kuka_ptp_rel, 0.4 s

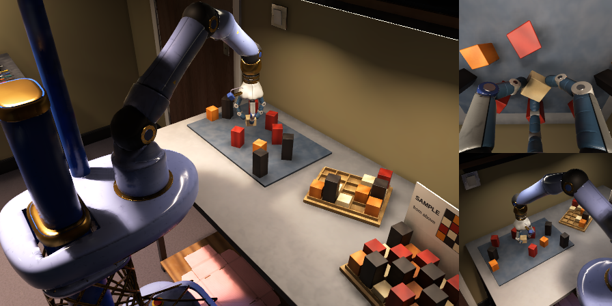R joints -17 49 3 80 -3 51 -37, 584 177 95, 1 0 -100, 53 85 0, 37, tips 0 -25 145, 25 13 146, -24 12 146. Torso joints 567. Base. Camera -239 -808 817, 49 67 -57, 80 -60 -2

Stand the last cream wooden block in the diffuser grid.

PTP_REL {A1 11.78, A2 -5.60, A3 3.68, A4 4.71, A5 -2.58, A6 1.31, A7 -20.70}
GRIP(22.3)
